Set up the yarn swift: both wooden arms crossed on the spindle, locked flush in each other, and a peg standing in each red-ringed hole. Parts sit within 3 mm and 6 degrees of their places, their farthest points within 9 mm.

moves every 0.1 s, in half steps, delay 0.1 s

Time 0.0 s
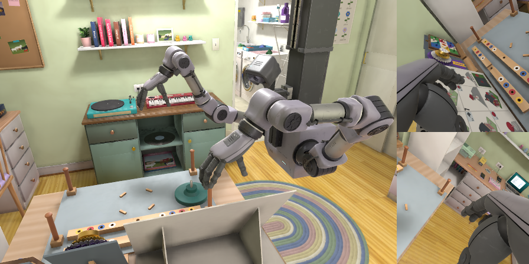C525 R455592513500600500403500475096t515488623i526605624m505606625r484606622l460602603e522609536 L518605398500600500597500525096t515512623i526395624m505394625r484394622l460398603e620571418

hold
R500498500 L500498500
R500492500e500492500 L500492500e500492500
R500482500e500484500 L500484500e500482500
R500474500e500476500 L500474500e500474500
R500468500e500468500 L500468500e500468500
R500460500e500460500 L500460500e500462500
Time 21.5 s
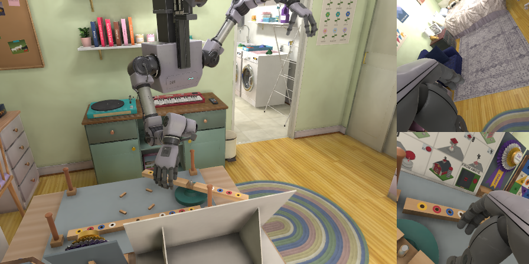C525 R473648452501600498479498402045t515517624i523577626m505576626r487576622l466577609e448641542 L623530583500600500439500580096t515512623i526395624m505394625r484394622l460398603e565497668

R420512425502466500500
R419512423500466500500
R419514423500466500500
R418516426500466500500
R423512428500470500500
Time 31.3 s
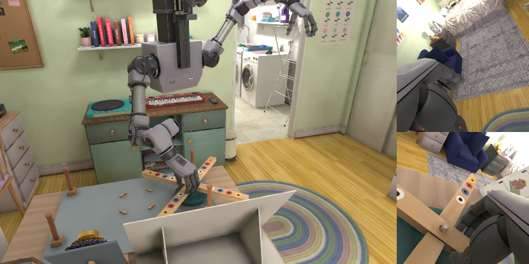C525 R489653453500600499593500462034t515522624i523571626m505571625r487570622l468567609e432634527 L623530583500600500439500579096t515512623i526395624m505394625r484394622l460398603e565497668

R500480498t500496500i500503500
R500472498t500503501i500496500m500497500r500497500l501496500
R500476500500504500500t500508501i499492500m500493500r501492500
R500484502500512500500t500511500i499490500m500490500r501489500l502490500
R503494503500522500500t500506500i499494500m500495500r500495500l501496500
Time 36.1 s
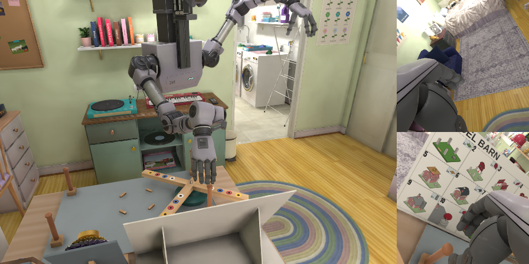C525 R509630434500600495507495400037t515521624i523572625m505573625r487573622l466573610e473617526 L623530583500600500439500580096t515512623i526395624m505394625r484394622l460398603e565497668

R500506500
R500516500
R500534502
R500550502t500501500i500499500m500498500r500498500l500499500
R500564502t500504500i500496500m500495500r501494500l501496500
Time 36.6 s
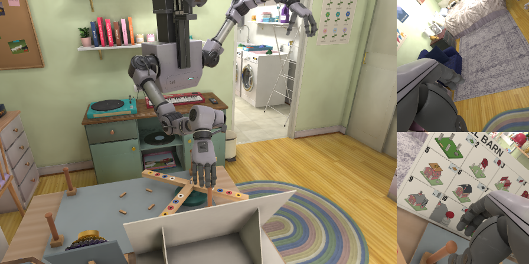C525 R510635434500600495507495400037t515521624i523572625m505573625r487573622l466573610e472619527 L623530583500600500439500580096t515512623i526395624m505394625r484394622l460398603e565497668

R500568500t500508500i499493500m500492500r501491500l502492500
R500566500t500510500i499490500m500490500r501490500l502490500
R500558500t500510500i499490500m500495500r501494500l501495500
R500542502t500502500i500496500m500495500r500495500l501495500
R500520500t500502500i500497500m500496500
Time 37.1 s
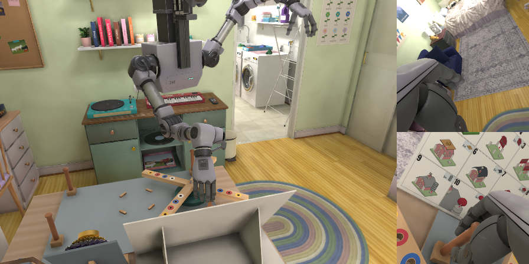C525 R510651434500600495507495400015t515532624i522561625m505563625r488561622l469563610e469624530 L623530583500600500439500580096t515512623i526395624m505394625r484394622l460398603e565497668

R500508500t500499500i500499500m500499500
Rt501503499i500498499
Rt501504499i500497499m500500499
Rr500496500l501495500
hold
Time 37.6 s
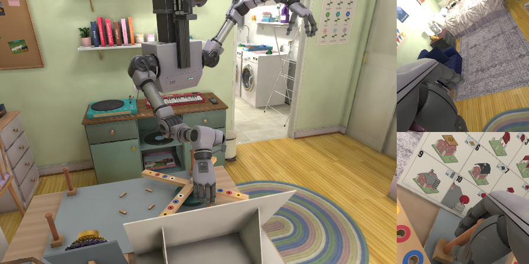C525 R510653435500600495507495400012t515533624i522560625m505560625r488559622l469561610e469625531 L623530583500600500439500580096t515512623i526395624m505394625r484394622l460398603e565497668

R500492500t500502500
R502480500
R507456502
R515434509r500499500
R538426520t500503499
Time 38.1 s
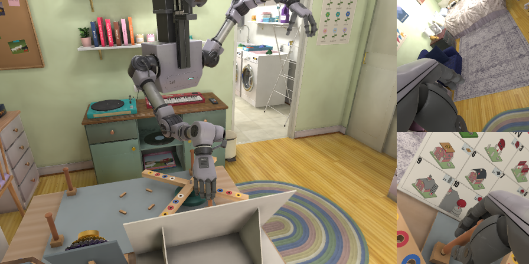C525 R510647435500600495507495400012t515533624i522559625m505560624r489555622l470556610e470624530 L623530583500600500439500580096t515512623i526395624m505394625r484394622l460398603e565497668

R559438529
R568460535499500502500
R564482534
R547494525
R526498514t501502500
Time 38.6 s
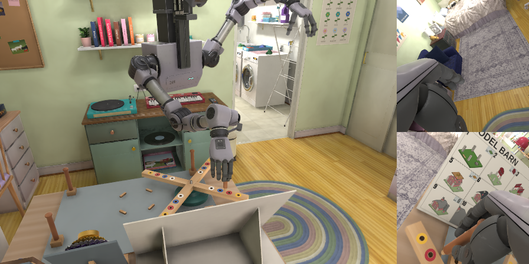C525 R526635443499600494507494400012t514533624i522559625m505560624r489554622l470556610e481617533 L623530583500600500439500579096t515512623i526395624m505394625r484394622l460398603e565497668

R509500504
hold
hold
hold
R500508502500500502500
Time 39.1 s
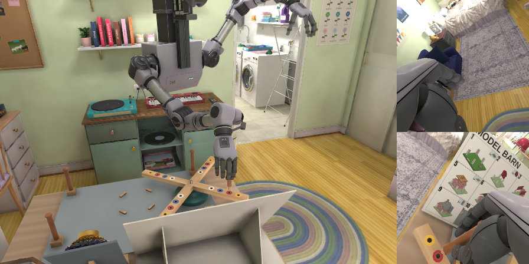C525 R528635444499600494507494400012t515533624i522559625m505560624r489554622l470556610e483616534 L623530583500600500439500580096t515512623i526395624m505394625r484394622l460398603e565497668

R500514502503500503500
R503520503503500503500
R502522501
R500522502500500502500
R498516500
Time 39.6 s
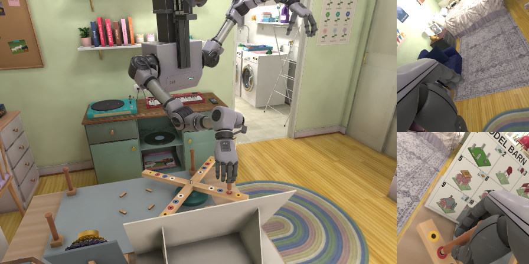C525 R528639444497600495507496400012t515533624i522559625m505560624r489554622l470556610e483616535 L623530583500600500439500580096t515512623i526395624m505394625r484394622l460398603e565497668

R500508498
hold
hold
hold
R500506500502500500500
R502512500i500498500
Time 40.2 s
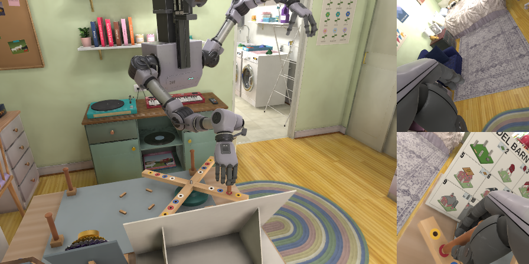C525 R528641444497600496507496400012t515533624i522559625m505560624r489554622l470556610e483616535 L623530583500600500439500580096t515512623i526395624m505394625r484394622l460398603e565497668

R502510500t500501500i500499500
R500506502t500499500i500501500
Rm500501500r500501500l500501500
R500498500t500499500i500501500m500502500r500502500l500502500
R500490500t500498500i500501500
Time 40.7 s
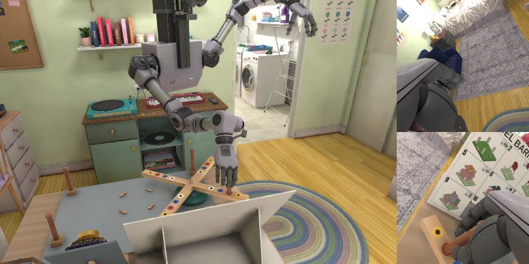C525 R528643444497600496507496400014t515532624i522561625m505560624r489555622l470556610e483617535 L623530583500600500439500580096t515512623i526395624m505394625r484394622l460398603e565497668

R500478500t500496500i500504500m500504500r500504500l499504500
R500450500t500493500i501507500m500507501r499508500l499505500
R498420499t500491500i501510500m500510501r499513500l498510500
R486402495l497513500
R469400491500502500500r499509500
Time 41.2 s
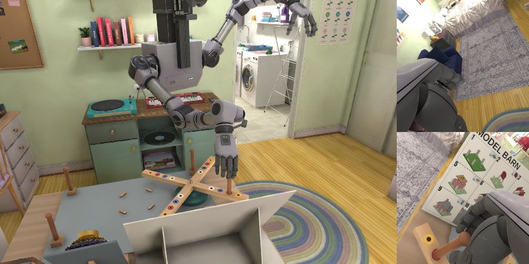C525 R528630444497600496507496400031t515524624i522569625m505570625r488566622l468565610e484613533 L623530583500600500439500579096t515512623i526395624m505394625r484394622l460398603e565497668

R437422480500504500500i500502500
R413452472500506500500
R396476470500508500500
R391492467500508500500
R391500467500508500500
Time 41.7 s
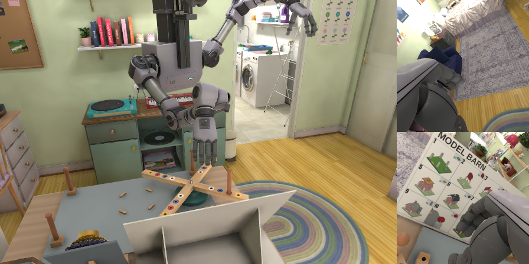C525 R504615437497600496502496400036t514521624i523572625m505572625r487573622l467573610e474613523 L623530583500600500439500580096t515512623i526395624m505394625r484394622l460398603e565497668

R393500467500508500500
R389500468500508500500
R389500468500508500500
R389500468500508500500
R391500467500508500500
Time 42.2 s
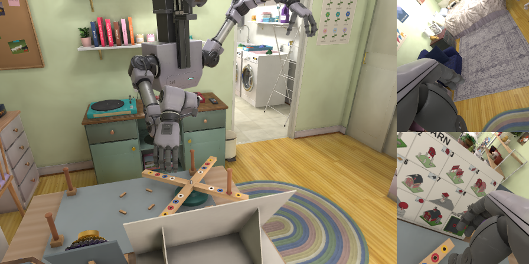C525 R478615430498600496495496400036t514521624i523572625m505572625r487573622l467573610e457617516 L623530583500600500439500580096t515512623i526395624m505394625r484394622l460398603e565497668

R391500467500508500500
R391500467500508498500
R391500467500508498500
R391500467500508500500
R389498468498508500500
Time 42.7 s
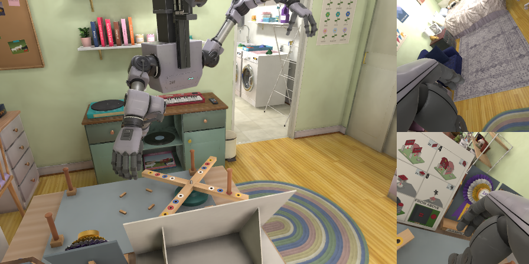C525 R449615421498600496488496401036t514521624i523572625m505572625r487573622l467573610e431616509 L623530583500600500439500580096t515512623i526395624m505394625r484394622l460398603e565497668

R391500467498508500500
R389500468500508498500
R393500467500506498500
R393502467498508500500
R391508469498508500500
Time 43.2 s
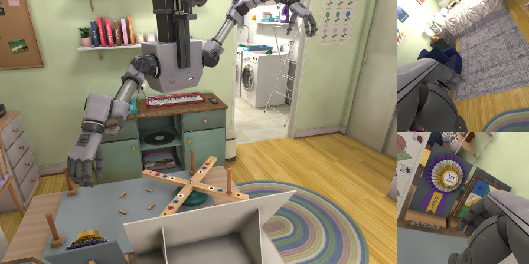C525 R419615413499600496481496402036t514521624i523572625m505572625r487573622l467573610e407609508 L623530583500600500439500580096t515512623i526395624m505394625r484394622l460398603e565497668

R394524471500508498500
R400542469500508500500
R408556471498506500500
R420558476498506500500
R442546483
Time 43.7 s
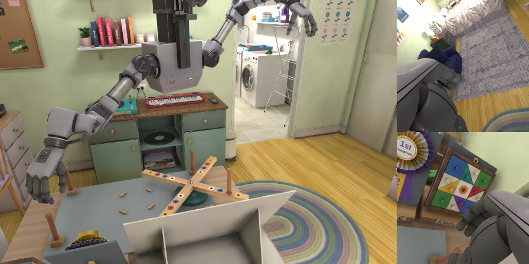C525 R392625405499600496475496403036t514521624i523572625m505572625r487573622l467573610e395602509 L623530583500600500439500580096t515512623i526395624m505394625r484394622l460398603e565497668

R471526491498502500500
R489512497
hold
hold
hold
hold
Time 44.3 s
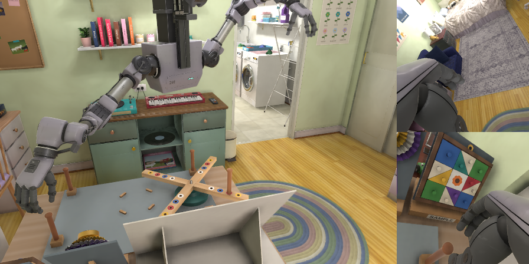C525 R386630403499600495473495404036t514521624i523572625m505572625r487573622l467573610e394602509 L623530583500600500439500580096t515512623i526395624m505394625r484394622l460398603e565497668

R500506500
R500514498
R500534498
R502552500500502500500t501503500i500499500m500498500r500498500l500499500
R502566501t501506500i500495500m500494500r501494500l501496500
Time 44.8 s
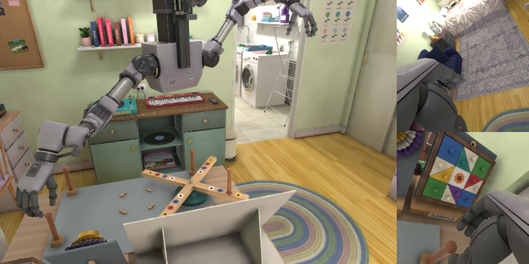C525 R386635403499600495473495404036t514521624i523572625m505572625r487573622l467573610e394603509 L623530583500600500439500580096t515512623i526395624m505394625r484394622l460398603e565497668

R502566500t500509500i499492500m500491500r501491500l502493500
R500564498t500511500i499490500m500490500r501489500l502490500
R500560500t500504500i500495500m500494500r501494500l501495500
R500540502t500503500i500495500m500495500r500495500l501495500
R500522500i500499500m500499500l501497500
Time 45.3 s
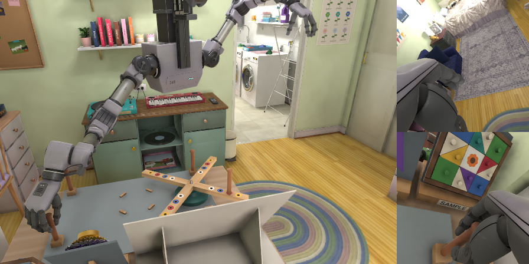C525 R386651403499600495473495404015t515532624i522562625m505561626r488561622l468564610e398608510 L623530583500600500439500579096t515512623i526395624m505394625r484394622l460398603e565497668

R500506498t500504499i500498499m500499499
Rt500502500i500498500m500499500
Rt500502500i500498500r500498500l501497500
Rt500503499r500495500l501495500
Rt501505499i500497499m500498499l501495500
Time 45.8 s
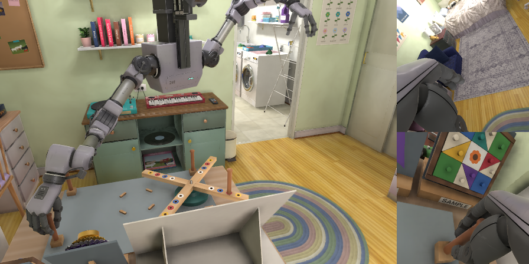C525 R386653403499600495473495404012t515533625i522560626m505559626r488558622l469559610e399609511 L623530583500600500439500580096t515512623i526395624m505394625r484394622l460398603e565497668

R500492500r500496499l501496499
R500480502m500497499
R507454502m500498500r500499500
R517432504t500504499
R544426510
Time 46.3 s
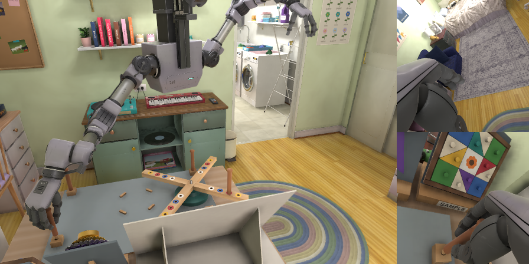C525 R387646403499600495473495404010t515534624i522560625m505558626r489553622l470554609e397608511 L623530583500600500439500580096t515512623i526395624m505394625r484394622l460398603e565497668

R570438518
R593462525
R601486527
R608498527500500502500
R608500527
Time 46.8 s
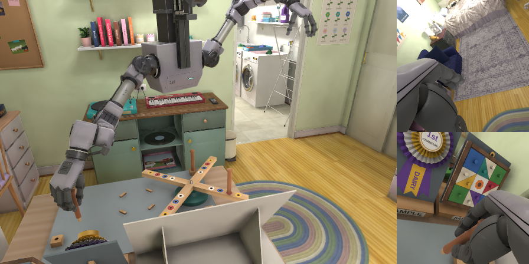C525 R408635409498600495472495404010t515534624i522560625m505558626r489553622l470554609e400611512 L623530583500600500439500579096t515512623i526395624m505394625r484394622l460398603e565497668

R608500529
R606500528
R605500526
R608500527
R606500528
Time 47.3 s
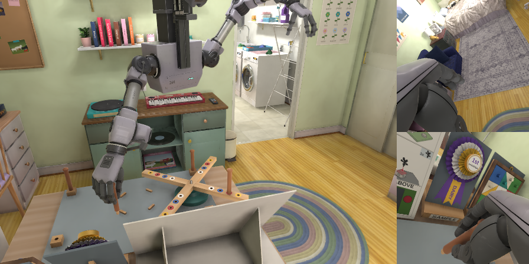C525 R437635416498600495472494404010t515534624i522560625m505558626r489553622l470554609e419620513 L623530583500600500439500579096t515512623i526395624m505394625r484394622l460398603e565496668

R606502529
R606502528
R603500526498500500500
R595500524
R584500523
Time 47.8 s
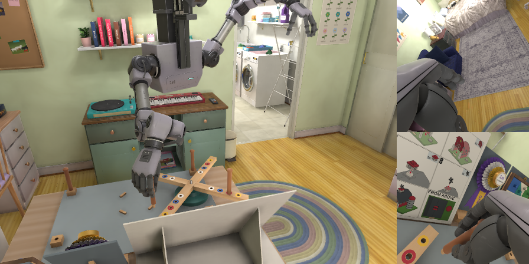C525 R465635423497600494472493404010t515534624i522560625m505558626r489553622l470554609e443624517 L623530583500600500439500579096t515512623i526395624m505394625r484394622l460398603e565496668

R557500515
R531500507
hold
R502500501
hold
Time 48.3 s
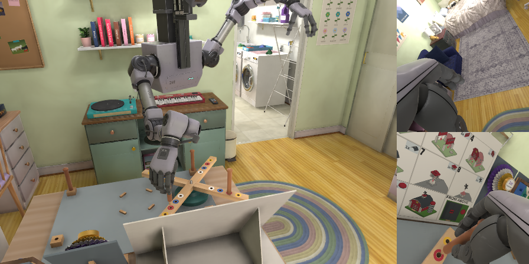C525 R476635426497600494472493404010t515534624i522560625m505558626r489553622l470554609e454623520 L623530583500600500439500580096t515512623i526395624m505394625r484394622l460398603e565497668

hold
R500508498502498501500
R500514498505498503500
R500518498
R502522500
R500522500502502500500
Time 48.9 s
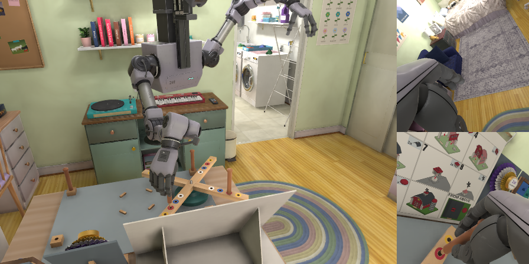C525 R476637425496600496473495404010t515534624i522560625m505558626r489553622l470554609e454623520 L623530583500600500439500580096t515512623i526395624m505394625r484394622l460398603e565497668

R500516500
R500508498500500500500
R500504500
hold
hold
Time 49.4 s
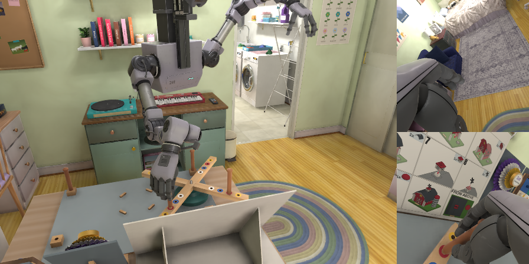C525 R476641425496600497473496404010t515534624i522560625m505558626r489553622l470554609e454624520 L623530583500600500439500580096t515512623i526395624m505394625r484394622l460398603e565497668

R500506500
R500514500t501503499m500499499
R500514502t500501500i500499500m500499500
Rt500499500i500501500m500501500
Rr500501500l500501500
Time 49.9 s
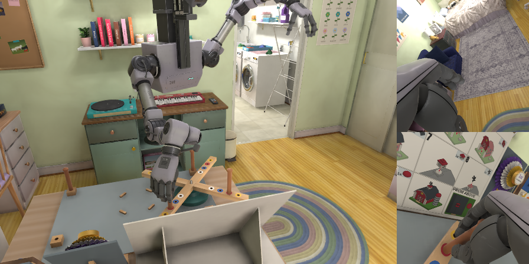C525 R476643426496600497473496404011t515534624i522560625m505558626r489553622l470554609e454624521 L623530583500600500439500580096t515512623i526395624m505394625r484394622l460398603e565497668

R500498500t500499500i500501500m500501500r500502500l500502500
R500492500t500499500i500501500m500502500
R500480500t500497500i500503500m500504500r500504500l499504500
R500452498t500494500i501507500m500508500r499508500l498509500
R500428498t500491500i501509500m500510500r499513500l497514501
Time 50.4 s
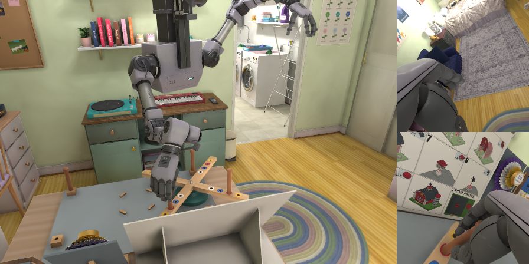C525 R476641426496600497473496404015t515532625i522562625m505561626r488556622l470556609e454624521 L623530583500600500439500580096t515512623i526395624m505394625r484394622l460398603e565497668

R500416498t500491500i501509500m500509500l497512501
R500420500t500494500i500505500r499509500l498509500
R500444500r499506500
R500468500
R500488502
